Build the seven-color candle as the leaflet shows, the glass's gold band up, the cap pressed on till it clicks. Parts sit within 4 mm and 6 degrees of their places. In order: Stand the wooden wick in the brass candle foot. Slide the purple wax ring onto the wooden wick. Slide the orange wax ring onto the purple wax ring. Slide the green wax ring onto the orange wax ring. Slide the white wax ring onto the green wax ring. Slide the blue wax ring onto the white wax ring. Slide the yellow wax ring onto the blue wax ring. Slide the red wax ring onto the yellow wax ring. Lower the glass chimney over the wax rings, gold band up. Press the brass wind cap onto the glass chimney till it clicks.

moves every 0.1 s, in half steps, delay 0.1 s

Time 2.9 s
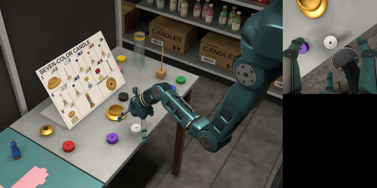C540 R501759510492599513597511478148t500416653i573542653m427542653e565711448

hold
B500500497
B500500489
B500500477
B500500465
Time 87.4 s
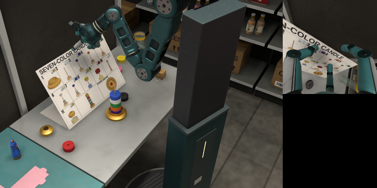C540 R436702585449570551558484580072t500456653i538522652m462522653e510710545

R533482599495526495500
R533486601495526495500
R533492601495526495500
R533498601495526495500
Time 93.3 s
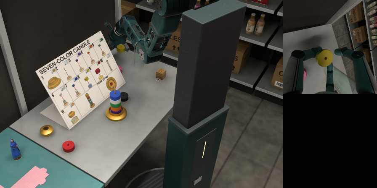C540 R477751658512582556597477512046t500466652i521512649m469518652e514705567

R494474475500498500500t500503500i505503502m504498499
R498452457502494502500t500503499i504502501m504499499
R506436445502492502500t500503499m503499499
R519428438502492502500t500502499i502501500m503499499
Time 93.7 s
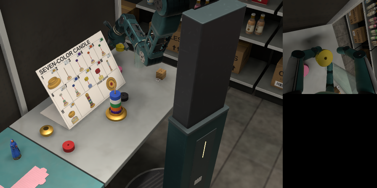C540 R476746653510581557596478514052t500465653i527516652m469518652e515706563

R529424436500492500500t500503499m505498499
R530424432500490500500t500506499i496498499m508496498
R521428430500490500500t500508498i493496498m511494497
R499438422502490498500t500509498i492495498m512494497
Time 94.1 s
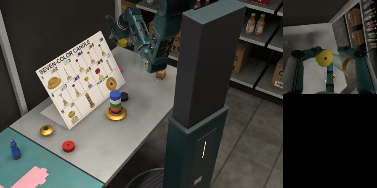C540 R480730639505581559595479521052t500466653i528516652m469518652e519710555

R475450416502490498500t500507498i497498499m510495497
R457466411499488496500t500505498i502501500m507497498
R447478412497488497500t500504499i504503501m506498499
R443488410497490497500t500503499i505503501m505498499
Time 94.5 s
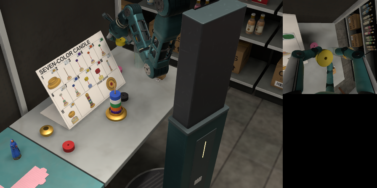C540 R477719622502580560593477528047t500466653i522513650m469518652e519711549

R443492412498490498500i504502501m504499499
R449496419498490498500t500503499i503502501m504499499
R455498430498492498500t500504499i500500501m506498498
R465500444498494498500t500506498i496498499m509496497
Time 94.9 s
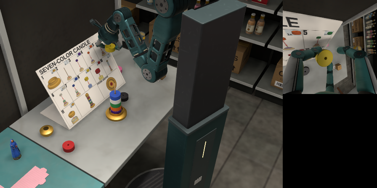C540 R465717604499581559590476535052t500465653i527516651m468518653e517712544

R474500459500494500500t500508498i495497498m510495497
R487500478500496500500i496498499m509496498
Rt500506499i499499500m508496498
R498498500t500505499i501501501m507497499
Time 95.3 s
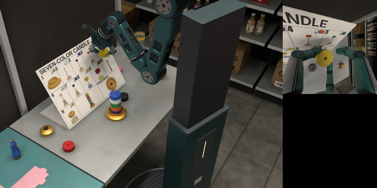C540 R459717594497581559589475538048t500466652i524514650m469518652e516712541

Rt500504499i503502501m506498499
Rt500503499i504502501m505499499 B499500500
Rt500502499i504502501m504499499 B492500500
Ri503502501m504499500 B479500500
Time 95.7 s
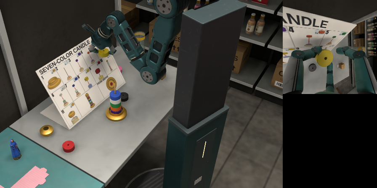C540 R459717594497581559589475539050t500466653i526515651m469518653e516712541

Rm504499499 B464500500
Rt500506499i497498499m508497498 B452500500
Rt500507498i495497498m510495497 B443500500
R506496492t500508498i494497498m510495497 B440500500
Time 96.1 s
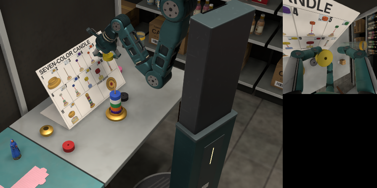C540 R466717585497581558589475539052t500465652i528516652m469518653e524712531

Rt500506498i498499499m509496497 B441500500
Rt500505499i501501500m507497498 B447500500
Rt500504499i503502501m506498498 B457500500
Rt500503499i504502501m505499499 B471500499
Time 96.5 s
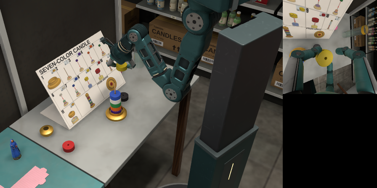C540 R483717564497581559589475539048t500466652i524514650m469518652e540712512

Rm505498499 B486500499
Rt500505499i500500501m507497498
Rt500508498i496498499m510495497
Rt500510498i493496498m513494496
